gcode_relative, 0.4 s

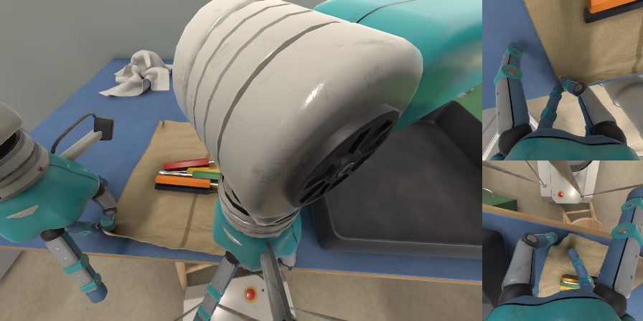R 213 -35 17, 0 0 -100, 69 72 0, 26, tips 0 -20 124, 96 0 109, 0 20 123, -96 0 108. L 265 168 23, -1 0 -100, 28 -96 0, 0, tips 0 6 126, 76 0 122, 0 -7 128, -84 0 118. Base. Head -9 52. Camera 151 -11 277, 61 -9 -79, -15 -99 0

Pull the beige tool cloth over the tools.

T1 G91 G1 X8.2 Y-3.8 Z29.5 A0.1 B0.0 C4.5 S26.5
